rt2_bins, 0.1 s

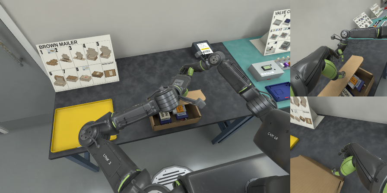R 595 -97 124, -34 59 -73, 93 14 -32, 34, tips 15 13 124, 15 80 125, 6 44 74, -10 40 66, -21 40 60. L 425 -28 276, 15 -38 -91, -80 50 -34, 34, tips 15 -13 125, 15 -80 125, 7 -44 74, -10 -41 66, -21 -39 59. Base. Camera 76 234 848, 53 -12 -84, -23 -97 -1

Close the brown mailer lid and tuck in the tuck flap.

0 126 137 117 128 128 128 164 128 128 128 128 128 128 128 128 128 128 128 128 128 128 128 128 127 125 128 128 127 164 128 128 128 128 128 128 128 128 128 128 128 128 128 128 128 128 128 128
